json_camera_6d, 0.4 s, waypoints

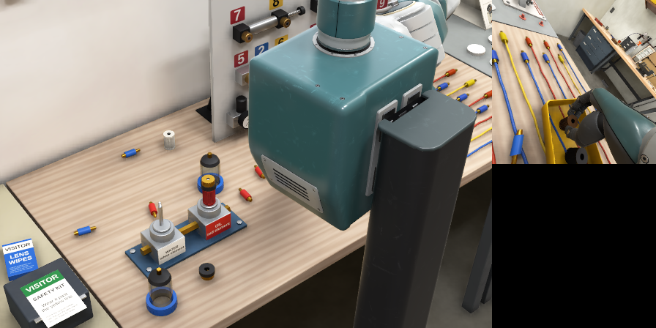R 413 -111 1871, 1 78 62, 95 20 -25, 19, tips 15 29 124, 23 62 125, 6 63 125, -10 43 56, -22 42 51. Base. Camera 1136, 1 -78 -63
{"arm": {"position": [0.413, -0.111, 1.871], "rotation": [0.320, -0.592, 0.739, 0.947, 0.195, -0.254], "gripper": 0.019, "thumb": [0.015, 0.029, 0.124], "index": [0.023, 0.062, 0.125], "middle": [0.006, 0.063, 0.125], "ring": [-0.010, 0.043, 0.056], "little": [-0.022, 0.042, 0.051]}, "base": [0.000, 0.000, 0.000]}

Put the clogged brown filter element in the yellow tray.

{"arm": {"position": [0.413, -0.111, 1.871], "rotation": [0.320, -0.593, 0.739, 0.947, 0.195, -0.253], "gripper": 0.024, "thumb": [0.015, 0.026, 0.124], "index": [0.024, 0.065, 0.125], "middle": [0.006, 0.067, 0.125], "ring": [-0.010, 0.043, 0.056], "little": [-0.022, 0.042, 0.051]}, "base": [0.000, 0.000, 0.000]}
